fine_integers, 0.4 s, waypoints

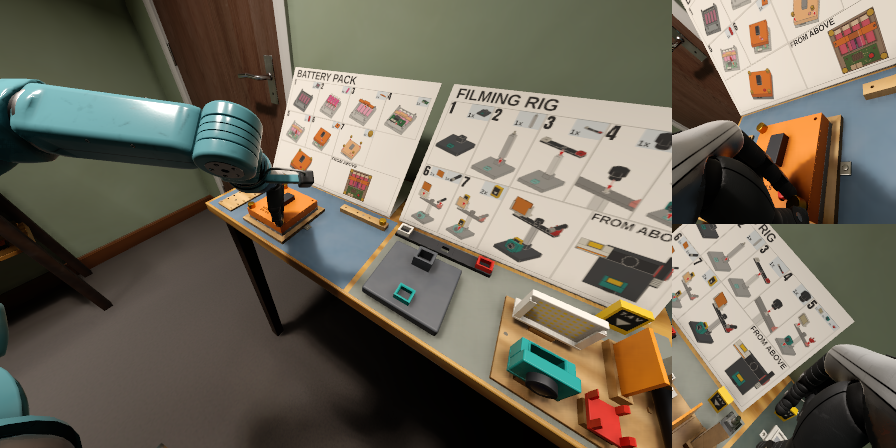R 478 -331 217, 0 0 -100, 100 0 0, 16, tips 15 25 125, 15 69 126, 6 43 74. L 531 291 54, -1 0 -100, -87 -49 1, 3, tips 16 -33 124, 16 -58 125, 7 -44 67. Base. Head 24 41. Camera 249 35 352, 69 31 -66, 41 -91 0
47801,-33149,21690,22195,22189,-28,1646,1495,2479,12454,1528,6924,12563,630,4326,7414,53142,29109,5399,27098,-15781,-78,275,1553,-3324,12386,1574,-5838,12532,682,-4359,6742,0,0,0,4213,7201

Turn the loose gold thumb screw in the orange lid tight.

47789,-33168,21706,22124,22272,14,1748,1487,2427,12455,1518,6914,12567,589,4282,7278,53120,29081,5351,18161,-25598,-20,0,1630,-4493,12019,1776,-4535,12054,683,-4362,6383,17,56,0,4151,7213
